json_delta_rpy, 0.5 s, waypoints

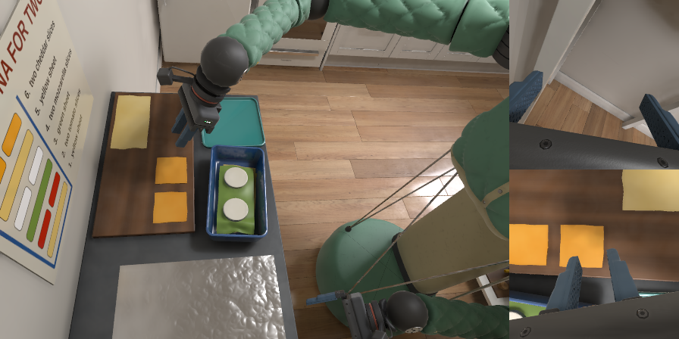R 870 -156 987, 43 10 -90, 22 -98 0, 30. L 560 241 736, 90 0 -44, 17 -93 33, 110. Camera 847 303 1559, -19 -52 -83, -98 13 15

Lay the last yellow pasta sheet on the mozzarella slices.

{"right": {"position": {"x": 117.1, "y": -61.5, "z": -7.6}, "rotation": {"roll": 0.3, "pitch": -1.6, "yaw": -13.2}}, "left": {"position": {"x": -0.2, "y": 0.1, "z": 0.1}, "rotation": {"roll": -0.1, "pitch": -0.1, "yaw": 0.0}}}
